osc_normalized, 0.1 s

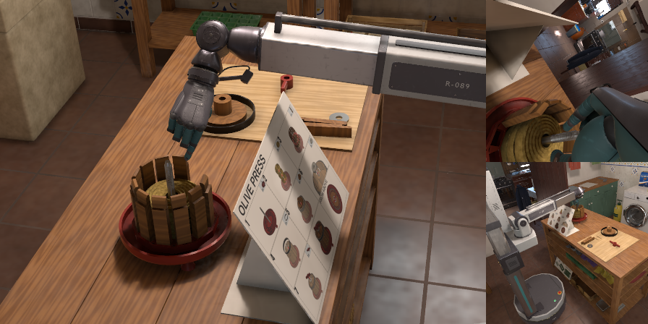R 770 141 217, 29 7 -95, -11 99 4, 14, tips 15 24 122, 15 70 123, 6 36 86, -9 32 79, -18 32 70. Base. Camera 286 1400 1137, 23 -78 -58, -97 -25 -5

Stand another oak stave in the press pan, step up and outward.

[-0.003, -0.091, -0.013, 0.001, 0.007, -0.172, 0.69, 0.000, 0.000, 0.000, 0.000, 0.000, 0.000, 0.000, 0.000, 0.000, 0.000, 0.000, 0.000, 0.000, 0.000, 0.000, 0.000, 0.000, 0.000]
